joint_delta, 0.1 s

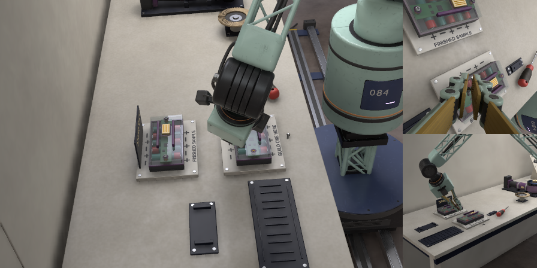R joints 36 42 91 -21 77 -85, 521 -498 106, -57 -2 -82, -71 52 48, 8. Torso joints 39. Camera 1418 -556 933, -74 -1 -68, 4 100 -6

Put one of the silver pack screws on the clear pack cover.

R455551462433607699492
